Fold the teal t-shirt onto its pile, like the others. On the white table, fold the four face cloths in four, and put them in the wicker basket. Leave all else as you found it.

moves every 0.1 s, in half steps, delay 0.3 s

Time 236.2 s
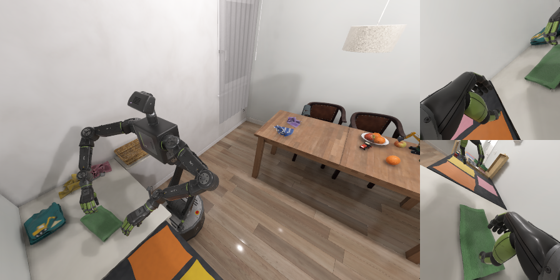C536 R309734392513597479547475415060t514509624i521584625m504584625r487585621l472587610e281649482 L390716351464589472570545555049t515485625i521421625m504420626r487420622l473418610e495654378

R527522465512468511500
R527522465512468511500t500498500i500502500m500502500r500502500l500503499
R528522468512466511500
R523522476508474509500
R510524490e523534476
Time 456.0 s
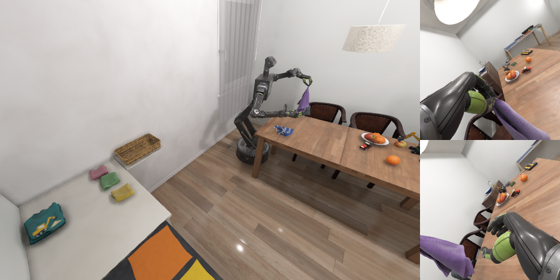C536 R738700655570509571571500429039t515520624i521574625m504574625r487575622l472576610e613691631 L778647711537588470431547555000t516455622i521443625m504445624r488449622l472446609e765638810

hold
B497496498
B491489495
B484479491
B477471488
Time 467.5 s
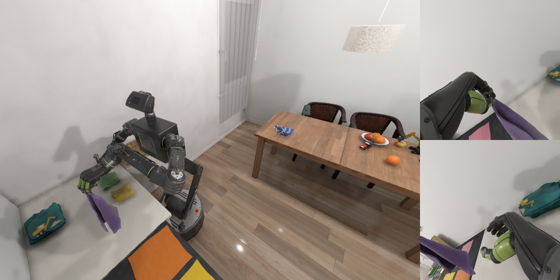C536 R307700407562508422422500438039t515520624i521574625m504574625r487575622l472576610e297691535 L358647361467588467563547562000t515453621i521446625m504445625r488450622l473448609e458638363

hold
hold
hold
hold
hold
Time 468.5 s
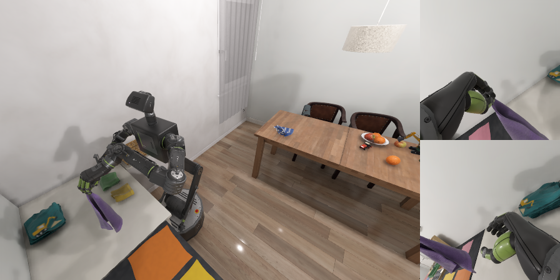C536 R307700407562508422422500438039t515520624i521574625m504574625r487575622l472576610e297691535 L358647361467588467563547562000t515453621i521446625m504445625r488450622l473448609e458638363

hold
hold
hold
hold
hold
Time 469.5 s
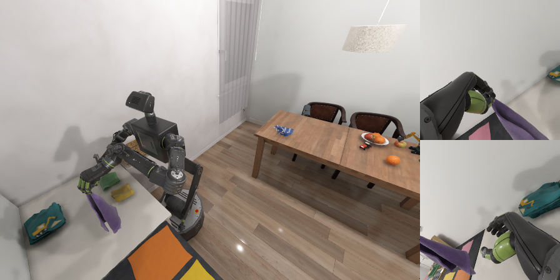C536 R307700407562508422422500438039t515520624i521574625m504574625r487575622l472576610e297691535 L358647361467588467563547562000t515453621i521446625m504445625r488450622l473448609e458638363

hold
hold
hold
hold
hold
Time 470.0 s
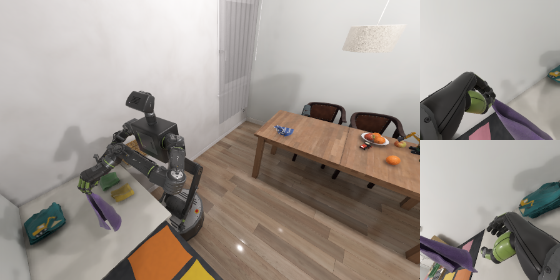C536 R307700407562508422422500438039t515520624i521574625m504574625r487575622l472576610e297691535 L358647361467588467563547562000t515453621i521446625m504445625r488450622l473448609e458638363

hold
hold
hold
hold
hold
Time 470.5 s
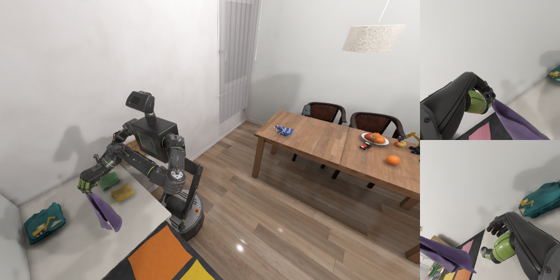C536 R307700407562508422422500438039t515520624i521574625m504574625r487575622l472576610e297691535 L358647361467588467563547562000t515453621i521446625m504445625r488450622l473448609e458638363

hold
hold
hold
hold
hold
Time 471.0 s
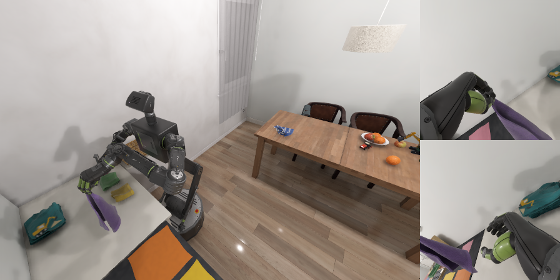C536 R307700407562508422422500438039t515520624i521574625m504574625r487575622l472576610e297691535 L358647361467588467563547562000t515453621i521446625m504445625r488450622l473448609e458638363

hold
hold
hold
hold
hold
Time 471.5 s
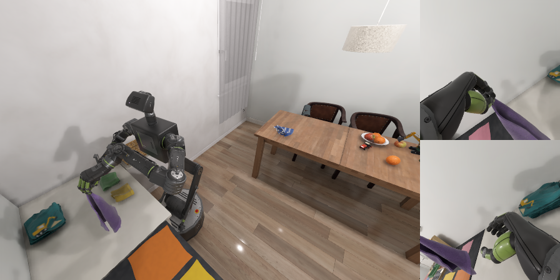C536 R307700407562508422422500438039t515520624i521574625m504574625r487575622l472576610e297691535 L358647361467588467563547562000t515453621i521446625m504445625r488450622l473448609e458638363

hold
hold
hold
hold
hold
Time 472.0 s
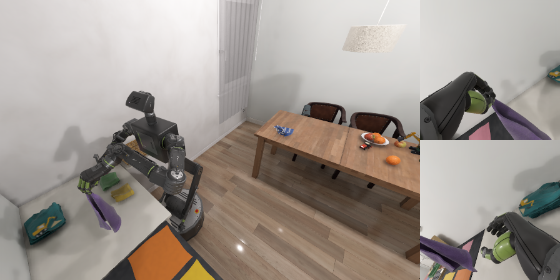C536 R307700407562508422422500438039t515520624i521574625m504574625r487575622l472576610e297691535 L358647361467588467563547562000t515453621i521446625m504445625r488450622l473448609e458638363

hold
hold
hold
hold
hold
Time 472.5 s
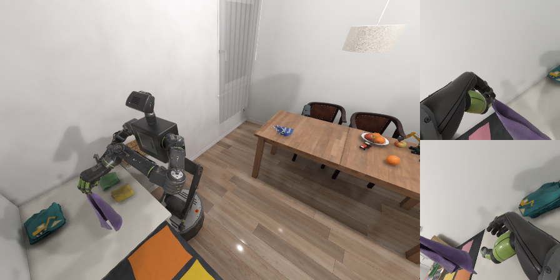C536 R307700407562508422422500438039t515520624i521574625m504574625r487575622l472576610e297691535 L358647361467588467563547562000t515453621i521446625m504445625r488450622l473448609e458638363

hold
hold
hold
hold
hold
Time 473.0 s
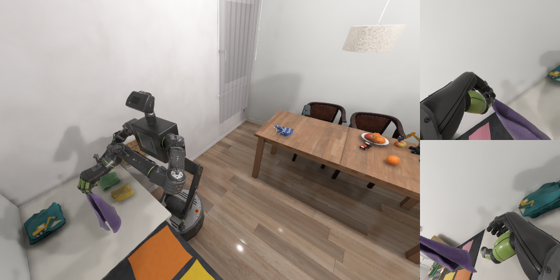C536 R307700407562508422422500438039t515520624i521574625m504574625r487575622l472576610e297691535 L358647361467588467563547562000t515453621i521446625m504445625r488450622l473448609e458638363

hold
hold
hold
hold
hold
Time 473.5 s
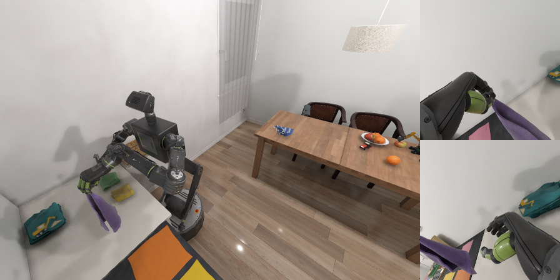C536 R307700407562508422422500438039t515520624i521574625m504574625r487575622l472576610e297691535 L358647361467588467563547562000t515453621i521446625m504445625r488450622l473448609e458638363

hold
hold
hold
hold
hold
hold
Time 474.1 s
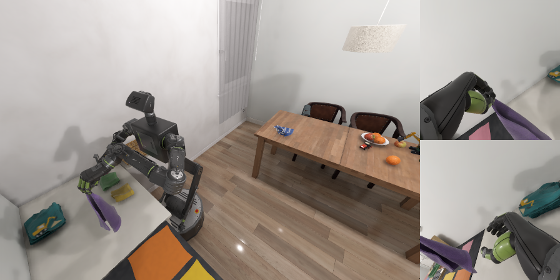C536 R307700407562508422422500438039t515520624i521574625m504574625r487575622l472576610e297691535 L358647361467588467563547562000t515453621i521446625m504445625r488450622l473448609e458638363

hold
hold
hold
hold
hold
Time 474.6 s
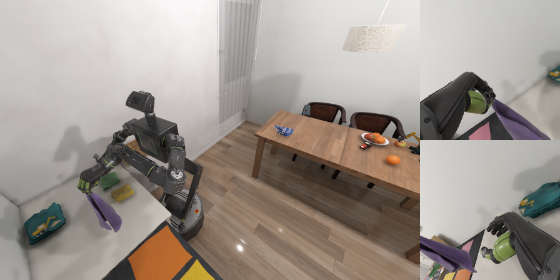C536 R307700407562508422422500438039t515520624i521574625m504574625r487575622l472576610e297691535 L358647361467588467563547562000t515453621i521446625m504445625r488450622l473448609e458638363

hold
hold
hold
hold
hold
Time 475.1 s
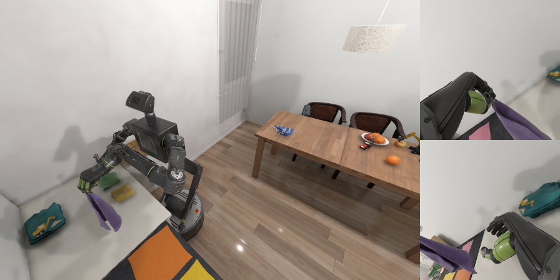C536 R307700407562508422422500438039t515520624i521574625m504574625r487575622l472576610e297691535 L358647361467588467563547562000t515453621i521446625m504445625r488450622l473448609e458638363

hold
hold
hold
hold
hold
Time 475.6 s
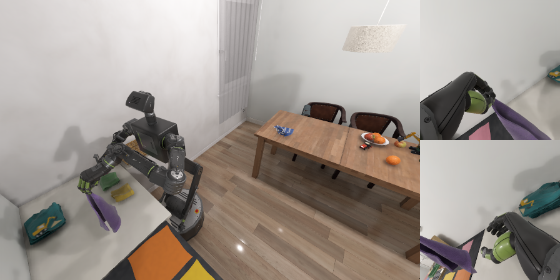C536 R307700407562508422422500438039t515520624i521574625m504574625r487575622l472576610e297691535 L358647361467588467563547562000t515453621i521446625m504445625r488450622l473448609e458638363

hold
hold
hold
hold
hold
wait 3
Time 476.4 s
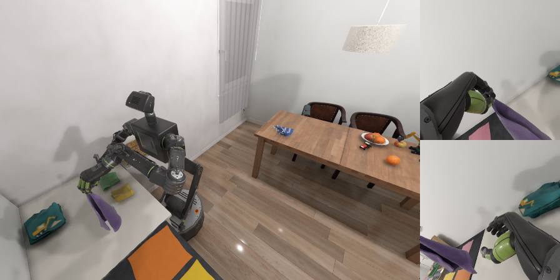C536 R307700407562508422422500438039t515520624i521574625m504574625r487575622l472576610e297691535 L358647361467588467563547562000t515453621i521446625m504445625r488450622l473448609e458638363

hold
hold
hold
hold
hold
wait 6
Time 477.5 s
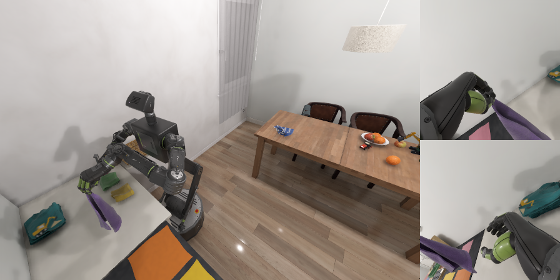C536 R307700407562508422422500438039t515520624i521574625m504574625r487575622l472576610e297691535 L358647361467588467563547562000t515453621i521446625m504445625r488450622l473448609e458638363

hold
hold
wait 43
R516498493
R533500482i500501500r500499500
R553502473500498500500t500505500i500498500m500499500e496518470
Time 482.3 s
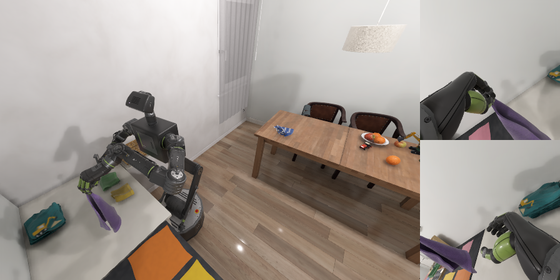C536 R307700407562508422422500438039t515520624i521574625m504574625r487575622l472576610e297691535 L358647361467588467563547562000t515453621i521446625m504445625r488450622l473448609e458638363

R566504466t500501500r500498500l500499500e503528463
R572504463500498500500t500505500r500499500e509534457
R572502463t500499500m500499500r500499500l500498500e515538453
R572504463499498502500t500505500i500498500m500499500r500499500e523544453
R573504462t500498500i500501500m500501500e526544451
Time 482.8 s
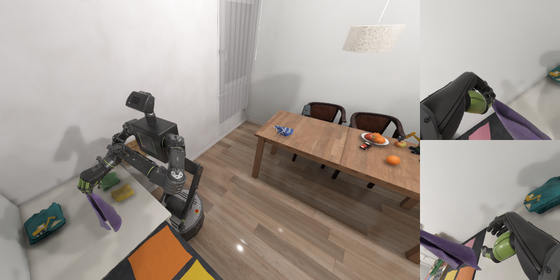C536 R316701402563508423422501437035t515523624i521573625m504573625r487574622l472576610e297694529 L358647361467588467563547562000t515453621i521446625m504445625r488450622l473448609e458638363

R572504463502498501500t500505499i500498500m500499500r500499500e526540448
R572504463t500498500i500501500m500501500r500499500l500499500e528536447
R572504463500496500500t500505499i500497500m500498500r500499500
R568502463t500498501i500499500m500498500r500499500l500498500
R556504472t500504500i500498500m500499500
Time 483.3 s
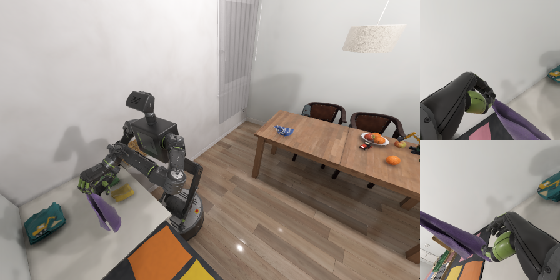C536 R335702391564509424423500436033t515524624i521572625m504573625r487572622l472574610e303705516 L358647361467588467563547562000t515453621i521446625m504445625r488450622l473448609e458638363

R539502481t500497501i500501500
R521500491i500500501m500499500
hold
hold
hold
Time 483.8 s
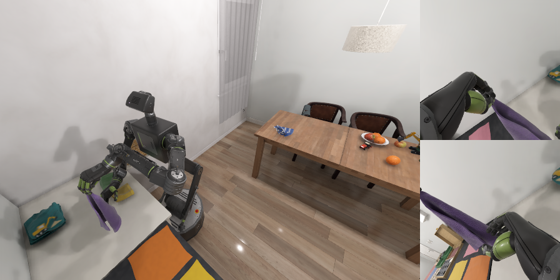C536 R351703382565509425424500435028t515527624i521570625m504571625r487571622l472572610e312713504 L358647361467588467563547562000t515453621i521446625m504445625r488450622l473448609e458638363

R499498502i500500499
hold
R499498502
R498498503
hold
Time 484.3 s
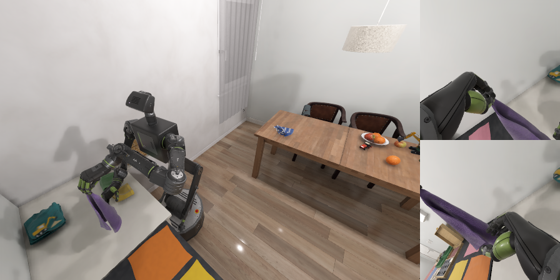C536 R352703382565509425424500435031t515524624i521569625m504570625r487571622l472572610e312714504 L358647361467588467563547562000t515453621i521446625m504445625r488450622l473448609e458638363

hold
hold
R505500496
R511500488
R516502481
R519504476
